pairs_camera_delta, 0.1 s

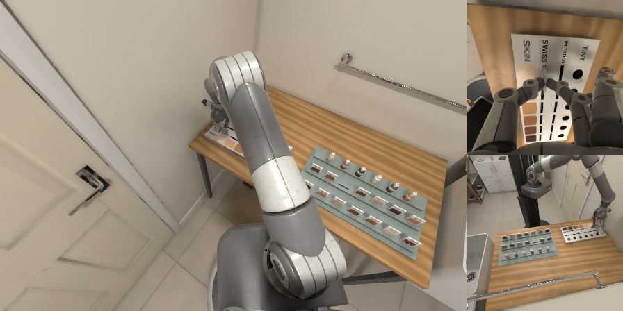R -48 -144 1067, 6 47 88, 56 -75 36, 0, tips 0 -12 175, 30 105 172, 0 10 177, -30 100 175. Base. Camera 893, 0 -55 -84

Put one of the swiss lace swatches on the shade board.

position x=+0 y=+0 z=+0 rotation rx=+0.1 ry=+0.0 rz=+0.0 thumb thumb_x=+0 thumb_y=+7 thumb_z=-2 index index_x=+0 index_y=+2 index_z=-1 middle middle_x=+0 middle_y=-10 middle_z=-4 ring ring_x=+0 ring_y=+0 ring_z=+0 | base forward=+0 left=+0 turn_left=+0.0
